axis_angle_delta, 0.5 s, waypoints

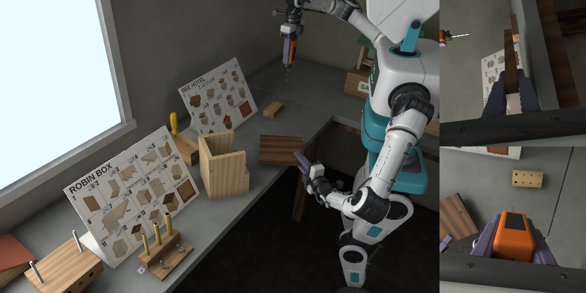R 473 -263 330, 0 0 -100, -36 -93 0, 42. L 363 61 44, 57 -82 -1, -1 1 -100, 18. Base. Camera 330 1258 985, 24 -76 -61, -96 -29 -1

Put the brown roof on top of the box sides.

right position: 0.0 0.0 0.1; gripper: 3.2
left position: 6.4 7.8 16.3; rotation: -0.20 -0.33 0.92 10.4; gripper: 0.0
base: 0.0 0.0 0.0
